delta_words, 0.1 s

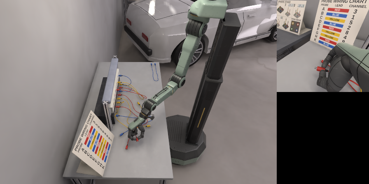R -25 1096 682, 10 85 -52, -98 0 -19, 0, tips 22 41 128, 25 67 131, 8 54 76, -14 51 68. Base. Camera 1977, -1 68 73, 100 1 0

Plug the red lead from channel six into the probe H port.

R right 0 tipaway 0 close 1t501508496i501492495r500501499
